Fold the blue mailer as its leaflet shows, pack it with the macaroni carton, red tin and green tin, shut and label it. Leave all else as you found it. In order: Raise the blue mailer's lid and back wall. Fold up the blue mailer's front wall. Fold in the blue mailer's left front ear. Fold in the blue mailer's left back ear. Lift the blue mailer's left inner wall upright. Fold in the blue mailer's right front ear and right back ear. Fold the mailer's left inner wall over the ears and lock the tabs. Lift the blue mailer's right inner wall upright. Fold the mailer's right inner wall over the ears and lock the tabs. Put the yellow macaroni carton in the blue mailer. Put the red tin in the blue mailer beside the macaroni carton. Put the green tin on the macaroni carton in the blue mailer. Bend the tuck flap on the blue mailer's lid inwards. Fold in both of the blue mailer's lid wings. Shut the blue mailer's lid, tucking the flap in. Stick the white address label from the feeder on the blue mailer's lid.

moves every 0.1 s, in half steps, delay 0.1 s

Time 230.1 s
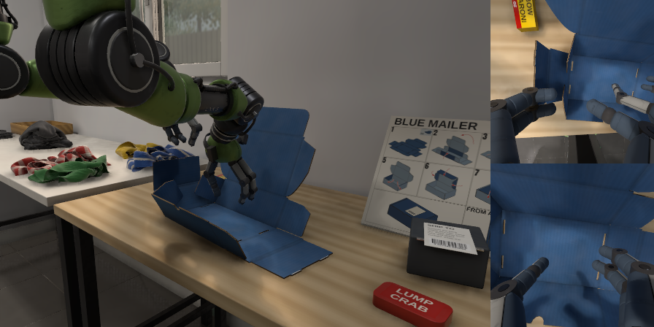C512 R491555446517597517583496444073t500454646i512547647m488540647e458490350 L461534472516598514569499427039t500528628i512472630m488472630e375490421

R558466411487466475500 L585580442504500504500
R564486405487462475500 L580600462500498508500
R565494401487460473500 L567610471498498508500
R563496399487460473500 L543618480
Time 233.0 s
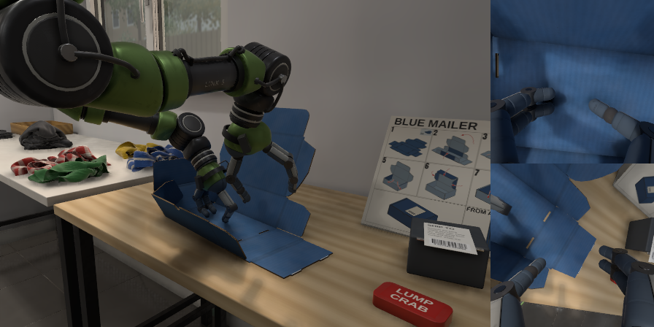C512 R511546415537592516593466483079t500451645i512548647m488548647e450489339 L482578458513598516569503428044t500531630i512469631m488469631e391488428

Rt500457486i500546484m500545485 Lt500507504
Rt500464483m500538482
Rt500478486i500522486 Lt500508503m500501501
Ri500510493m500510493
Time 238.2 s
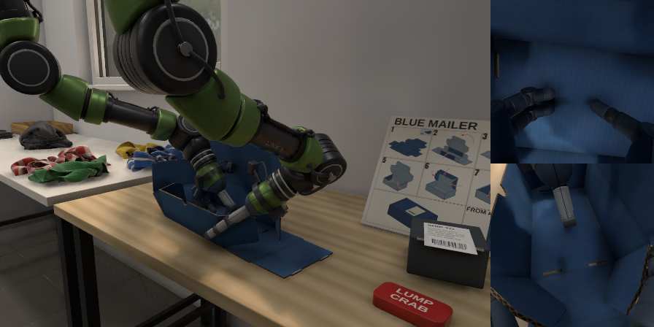C512 R501569431466569564582488556126t500399629i512600631m488590637e475487360 L481578459514598516569502428045t500532630i512469631m488470631e391488428

R506494504498504500500i500499500m500501499
R508494504498504502500t500504503i500498501m500497502 Lm500496503
R508494502i500497502m500495503
R510494502498504502500t500504502i500496502
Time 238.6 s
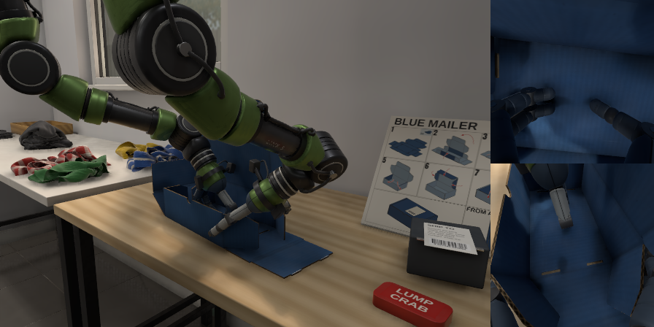C512 R502568432467570564582488555126t500407633i512595633m488595633e475487360 L481578459514598516569502428045t500532630i512469631m488470631e391488428

Rt500505503i500495503 Lm500495503
Rt500505503i500495502m500497501
Ri500497502 Lm500495502
Rm500498501 Lm500494502
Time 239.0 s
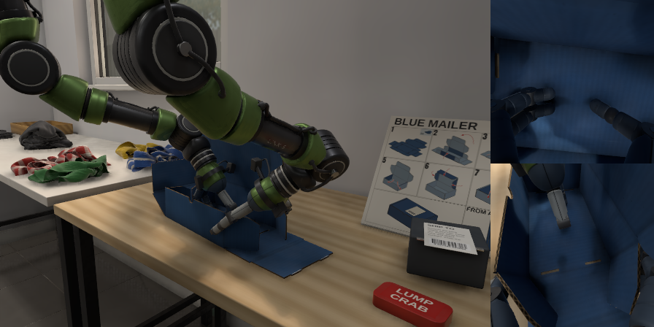C512 R503568432468570564583489554126t500409635i512590636m488590636e475487360 L481578459514598516569502428045t500532630i512469631m488470631e391488428

Ri500498501
hold
Rt500503502i500497502 L492510496
L482472489
L471430483t500516504
R502498502t500503502i500497502 L465394478t500499500i500501499m500501500
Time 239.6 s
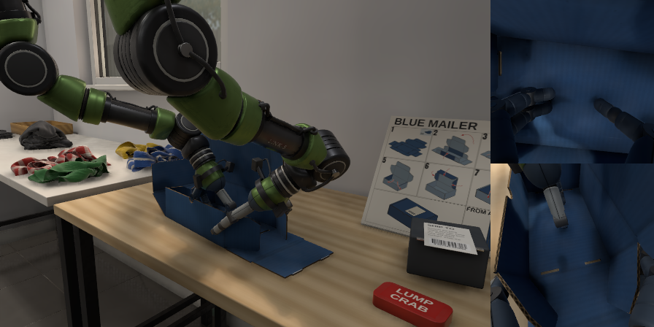C512 R503568432468570564583489554126t500409635i512589637m488589637e475487360 L480577458513598516569502428058t500543634i512469631m488465632e390489428

Rm500498501 L461372482504500498500t500483495i500504499m500507498
Ri500496502 L452372490508500490500t500475491i500509497m500513496
L448376502515502483500t500477490i500511496m500514495
Rm500499501 L445386516521502473500t500502500i500496501m500499500
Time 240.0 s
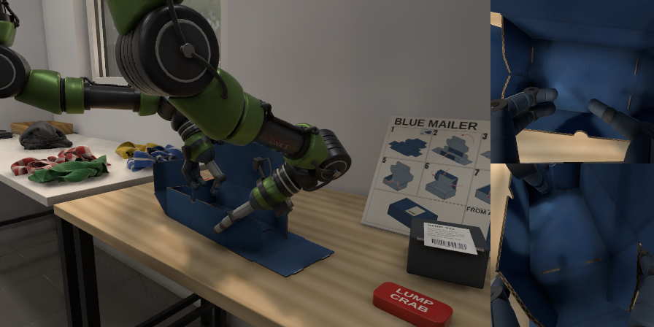C512 R503568432468570564584489554126t500410636i512589637m488588637e475487360 L475559455514597518569503428040t500529629i512473630m488471631e378490422

L447394524526502467500m500493502
L447400528528502465500
Rt500503502 L453412526525502469500
L467440517517502479500t500502500
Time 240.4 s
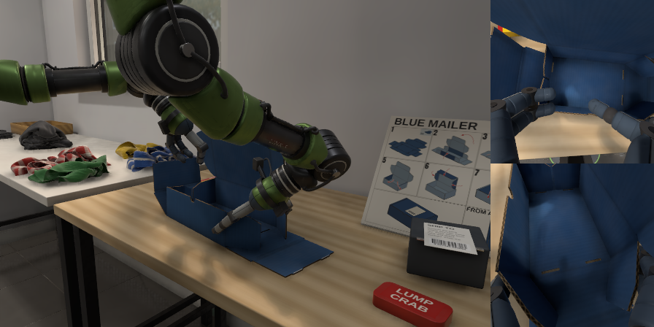C512 R503568432468570564584489554126t500410636i512588637m488587638e475487360 L466539459532589531568501427043t500531629i512470630m488470631e362489414

Lt500501500
Ri500496503
hold
L498500500
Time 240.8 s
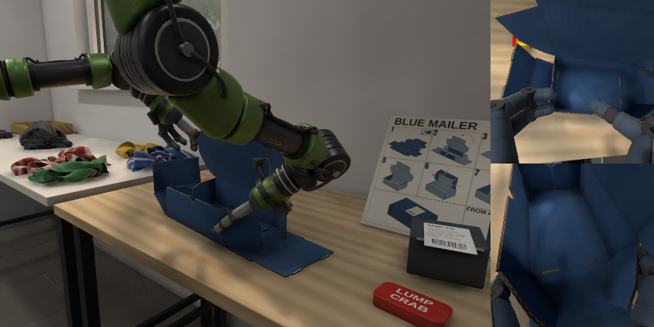C512 R503568432468570564584489554126t500411636i512589637m488587638e475487360 L463534461539585536568500427045t500532629i512470630m488469631e356487409

Rt500503502i500494503m500499501
Lt500504504i500496504m500496504
Lt500517513i500484512m500485512
Lt500531516i500469516m500470516
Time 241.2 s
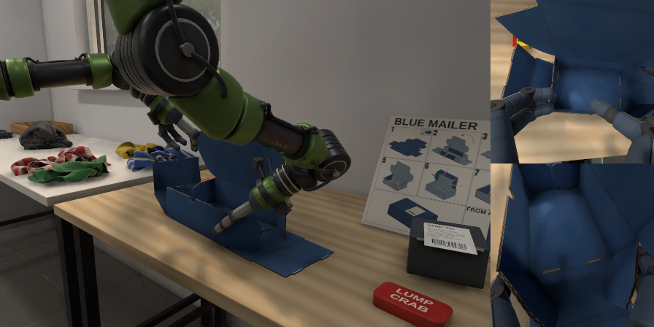C512 R503568432468570564584489554126t500411636i512588638m488586639e475487360 L463534461539585536568500427051t500534632i512467633m488466633e356487409

Rt500504502i500494503m500498501 Lt500535512i500468512m500468512
Lt500523505i500474504m500474504
Lt500514500i500486500
Rt500505503i500492504m500498501 Lm500494499
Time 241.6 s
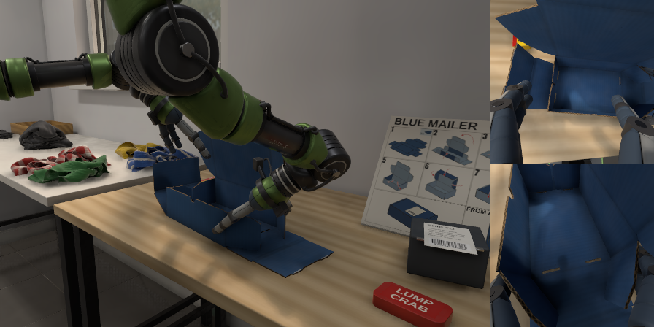C512 R503568432468570564584489554126t500411637i512588638m488585639e475487360 L463534461539585536568500427125t500571647i512429647m488429647e356487409

Lt500503499
Rt500505503i500490505m500497501
hold
Rt500506504i500488506m500497502 L490502510t500491500i500509500m500508500
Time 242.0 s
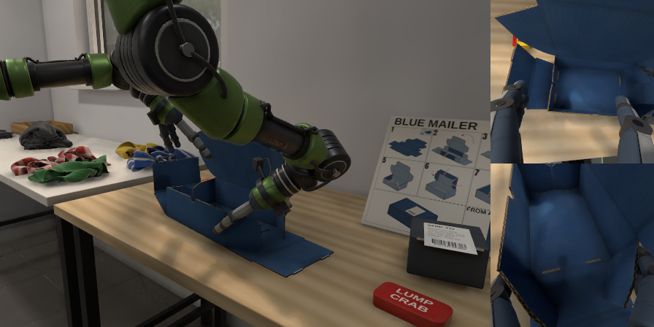C512 R503568432468570564584489554126t500412637i512587638m488582640e475487360 L463534461539585536568500427126t500575646i512426647m488426647e356487409

Rt500507504i500487506m500497502 L472504533t500488500i500512500m500512500
Rm500497502 L456506552498500502500t500489499i500511499m500511499
Rt500509505i500485507m500496502 L447508566498500504500t500490499i500510499m500510499
Ri500484508m500496502 L443508569496500504500t500489500i500511500m500511500
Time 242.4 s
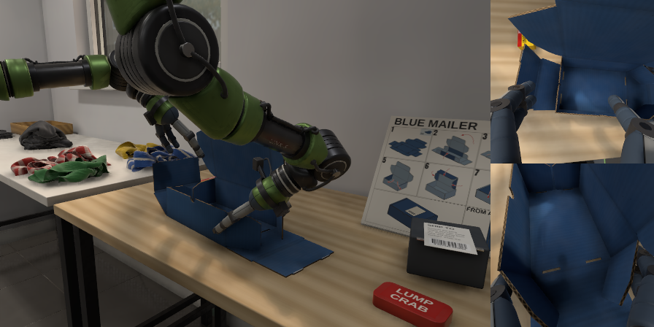C512 R503568432468570564584489554126t500413638i512587638m488580642e475487360 L459534467538585535568500427107t500563646i512439647m488439647e357487407

Rt500510505i500483508m500495502 L443508569t500488500i500512500m500512500
Rt500511505i500482508m500495502 L443508569498500504500t500488500i500512500m500512500
Rt500515507i500477509m500490504 L445508570498500504500t500489500i500512500m500512500
Rt500511506i500481508m500495502 L445510570498500504500t500489500i500512500m500512500
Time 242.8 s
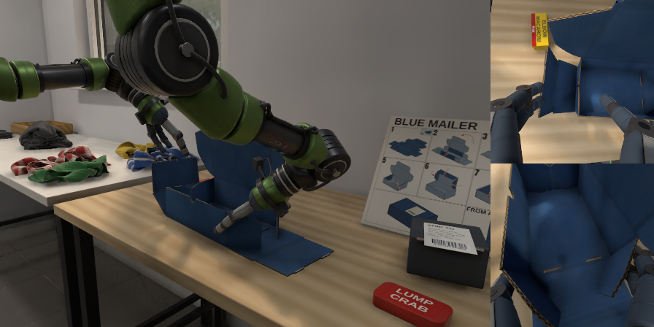C512 R503568432468570564584489554126t500416639i512584640m488575644e475487360 L450536478537587533568500426079t500549646i512453647m488453647e362488405

Rt500507504i500489505m500500501 L445508570498500504500t500496500i500503500m500503500
Rt500515505i500486505m500493503 L445508570498498504500t500484498i500512499m500512499
Rt500512504i500490504m500494502 L445508568498498506500t500499500i500501500m500501500
Ri500492503m500495501 L447512564496500504500t500485497i500512498m500512498
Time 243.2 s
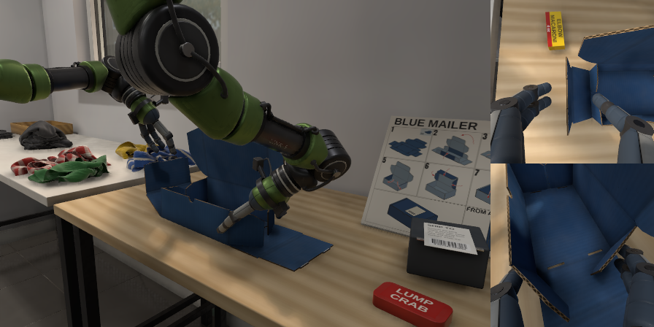C512 R503568432468570563584490554126t500426644i512572646m488569647e475487360 L441538490535588532568500426055t500536645i512464646m488464646e368489408

Rt500504501i500496501m500499500 L454520554t500503500i500499500m500499500
Ri500498501m500502500 L464526544494502502500
Rt500501501i500499501 L472532533494502500500t500507501m500495501
Ri500499500 L481534521494502500500
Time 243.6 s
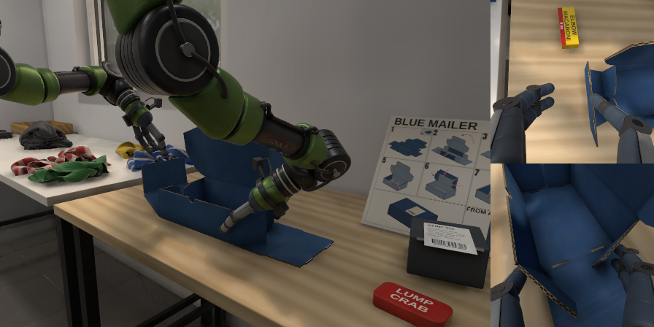C512 R503568432468570563584490554121t500430645i512570647m488568647e475487360 L433541499535589529567498426054t500536645i512465646m488465646e372490413

Rt500501500i500499500m500501499 L489538512494504498500
L494538504492504498500
L498538500492504496500
Rm500501500 L498538500492504496500
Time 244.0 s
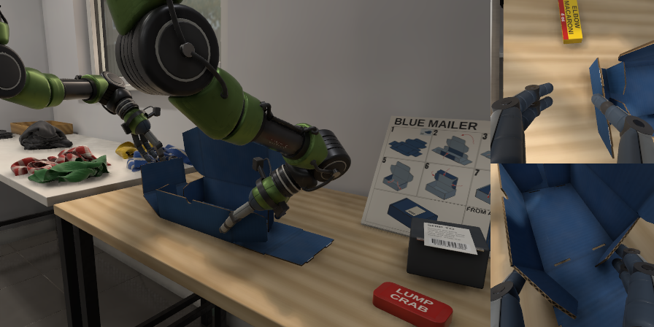C512 R503568432468570563584490554123t500430645i512571647m488568647e475487360 L432548501536590525565494425057t500538645i512464646m488463647e374490418

L498540498494504496500
L498540498494504498500
L500540498494504498500
L500532498494502498500
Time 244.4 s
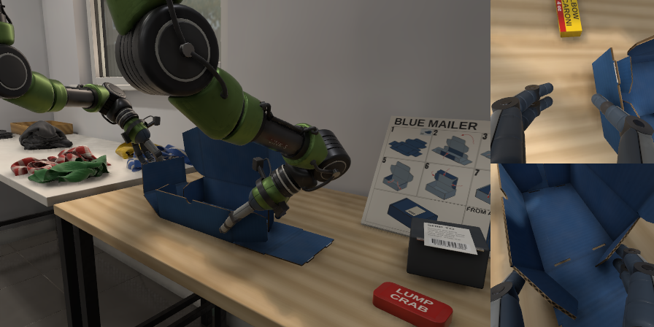C512 R503568432468570564584489554123t500430645i512571647m488569647e475487360 L431554501539590520564490423057t500538645i512464646m488463647e375490421

hold
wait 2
L498500500
hold
hold
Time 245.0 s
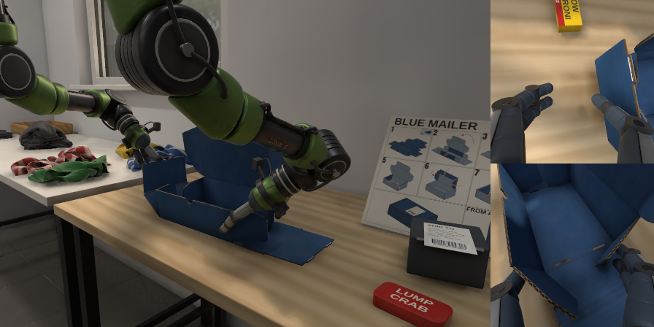C512 R503568432468570564584489554123t500430645i512571646m488569647e475487360 L432558501540590518563488423057t500538645i512464646m488463647e376490423

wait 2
L498498498
L496496496
hold
Rt500500501
hold
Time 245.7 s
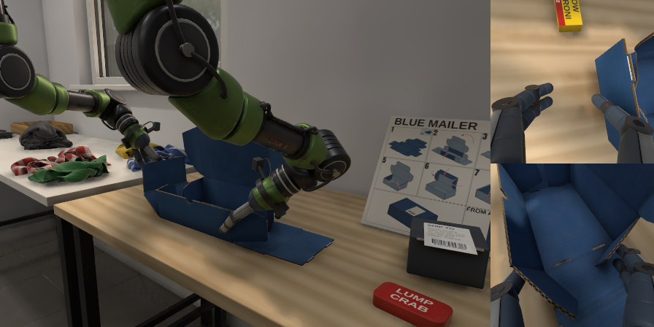C512 R503568432468570564584489554123t500430645i512571646m488569647e475487360 L431558501540590518563488423057t500538645i512464646m488463647e376490423

hold
hold
R500498502502500498500
R502498506502500496500
R504496508504500494500
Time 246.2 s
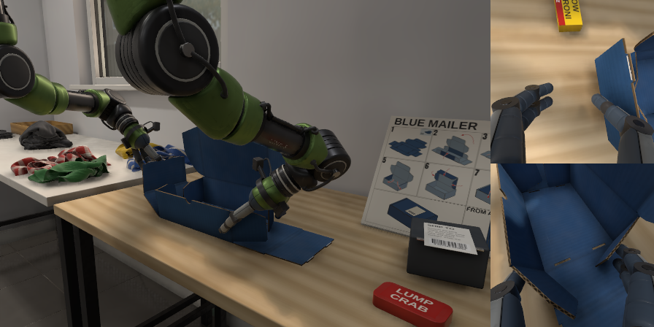C512 R503568432468570564584489554124t500429646i512571647m488569647e475487360 L431558501540590518563488423057t500538645i512464646m488463647e376490423

R504496508504500494500
L500500500
hold
R500500500
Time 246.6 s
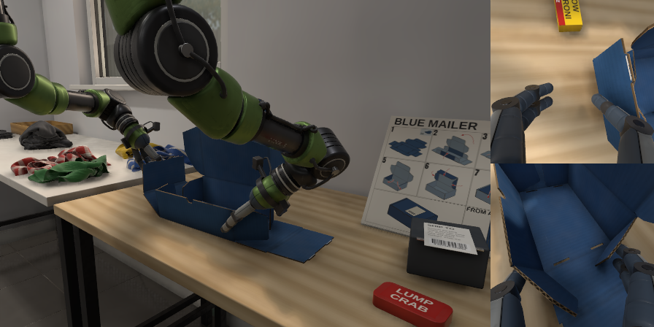C512 R504567434470570565583486554124t500429646i512571647m488569647e474487360 L431558501540590518563488423057t500538645i512464646m488463647e376490423

Lt500500501
hold
hold
hold
Lt500500499
R498498498
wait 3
R498498502500500498500 L495490478492488506500
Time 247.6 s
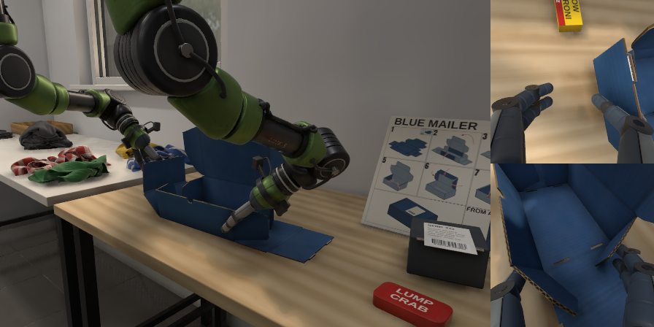C512 R504567434470570565583486553124t500429646i512571646m488569647e474487360 L431558501540590518563488423057t500538645i512464646m488463647e376490423

R498498504502500496500 L494480458485476513500
R500498506 L497472440479468517500
R500498504502500496500 L503468434481468515500
L521466435492476508500
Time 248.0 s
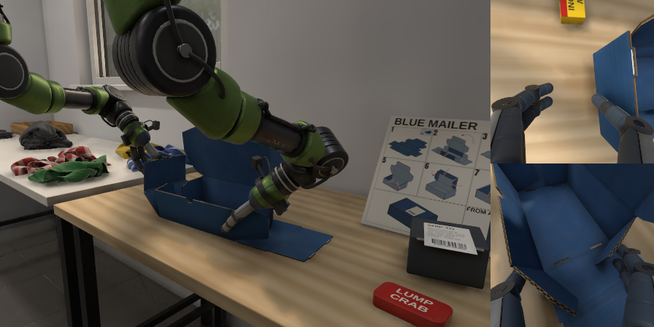C512 R504567435471570566583484553124t500429646i512571647m488569647e474487359 L431556496533593516571487431057t500538645i512464646m488463647e374490418

R500498502502500498500 L541464438502486500500
L559468439508496492500
Rt500501500i500499500 L567478439511500486500t500501501
L567492439511502486500
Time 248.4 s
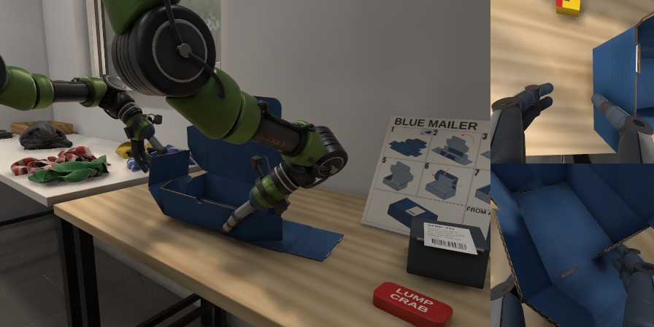C512 R504567435472569566583483553124t500429646i512571646m488569647e474487360 L436550486529594517578487439057t500538645i512464646m488463647e370489409

Rt500484493i500514494m500516493 L565506441511502486500
L562518447509502488500
Rt500495499i500504500m500505499 L558524453506502490500
Rt500495497i500505497m500505497 L539520468
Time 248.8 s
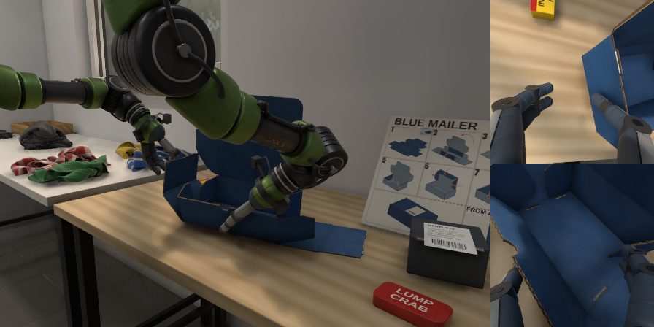C512 R504567435472569566583483553126t500419641i512581642m488580643e474487359 L447550476535591522577485438057t500538646i512464646m488463647e364488406

L521510481
Ri500504497
Lt500500499
hold
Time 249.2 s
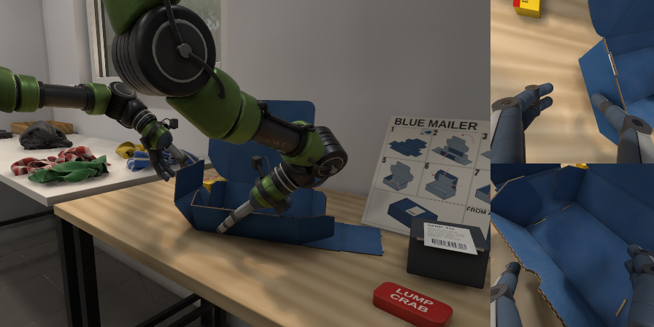C512 R504567435472569566583483553126t500415639i512585641m488584641e474487360 L453552472537590523576485437057t500538646i512464646m488463647e363488406

hold
R498498498
L498500500
R496498498
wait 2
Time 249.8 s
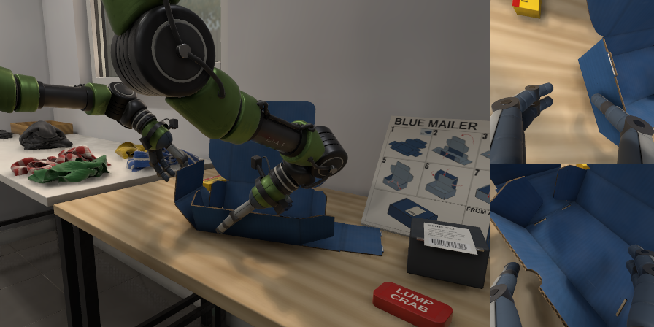C512 R504567435472569566583483553126t500414639i512586640m488585640e474487359 L453553472538590523576484437057t500538645i512464646m488463647e363488406

hold
R500496496496498494500t500504503i500494504m500496503 L494482500t500496500i500504500m500504500
R502496494495494488500i500493504m500495503 L492464502t500495500i500505500m500505500
R502496492493490484500t500505503i500493504m500495503 L490452504502502500500m500505500
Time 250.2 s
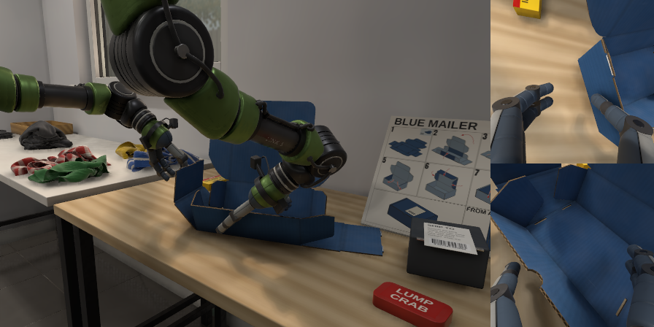C512 R504567435473570566582482554126t500415640i512583642m488584641e473487359 L453551472538590523576484437054t500536645i512465646m488465647e363488406

R502496490493490482500t500506503i500493503m500495503 L494448504502502502500t500497500
R502496490493490482500t500506503i500495503m500496503 L502450504502504506500t500489498i500508499m500508499
R502496490493490482500i500496502m500496502 L514452505504508510500t500497500i500503500m500503500
R502496490493488482500t500503502i500496502m500495503 L524456503503512514500t500501501i500499501m500499500
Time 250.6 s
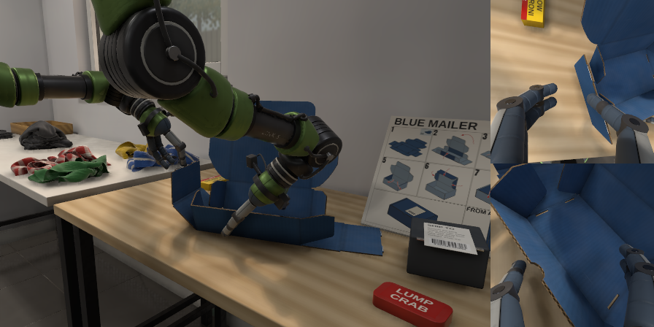C512 R505566433476576561577476559126t500422644i512576645m488578644e471488358 L452543473536590523575486436040t500528644i512471646m488471646e362488405

R502496490493488482500t500502502i500495501m500494502 L532460503505514518500m500497500
R502496490493488482500t500508501i500495500 L540464504505514520500i500498500m500498500
R502498490493490482500t500505501i500495500m500495501 L540470504505514520500
R500498490493490482500t500505500i500496500m500495500 L530480501503510516500t500501500
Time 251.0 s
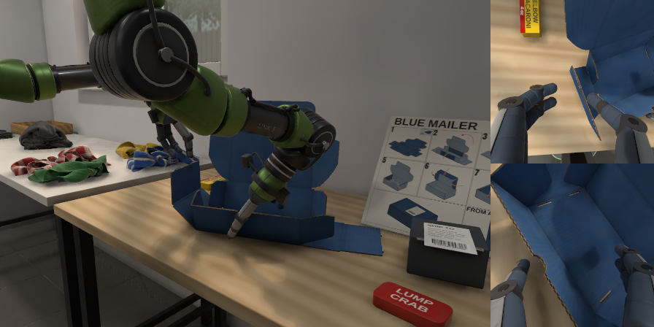C512 R506566432481580556570471565126t500428646i512570647m488572647e469488357 L457537474529593524571496430045t500531646i512469647m488469646e366489412

R500496490493490482500t500504500i500495500m500496500 L516488501
R500496490493488482500t500504500i500495500m500496500
R502496490493488482500t500504500i500496500m500496500
R500496490493490482500t500504500i500496500m500496500
